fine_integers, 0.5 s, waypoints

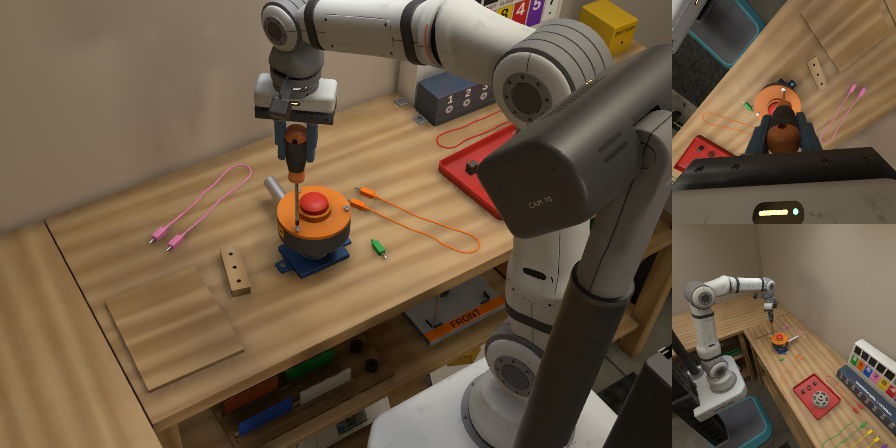R 483 122 1126, 1 0 -100, 63 78 0, 31. Base. Camera -334 593 1920, 59 -39 -71, -53 -84 2
48272,12243,112648,10400,29572,29,3147,0,0,0

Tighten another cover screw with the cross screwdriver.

48301,12379,112654,-7710,30398,17,2191,8,-5,3
